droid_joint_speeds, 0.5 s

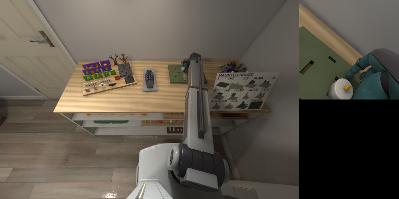R joints 14 83 262 12 -47 -20, 876 -165 42, 0 0 -100, 100 0 0, 27, tips 21 14 122, 21 83 122, 6 29 74, -8 26 70, -17 29 63. Torso joints 613. Base. Head 0 57. Camera 24 170 800, 54 0 -84, 0 -100 0

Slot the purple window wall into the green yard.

[0.00, 0.12, -0.008, -0.02, -0.12, 0.03, 0.71, 0.000, 0.000, 0.000, 0.000, 0.000, 0.000, 0.000, 0.000, 0.000, 0.000, 0.000, 0.000, 0.000, 0.000, 0.000, 0.000, 0.000, 0.000, 0.000, 0.00, 0.00]
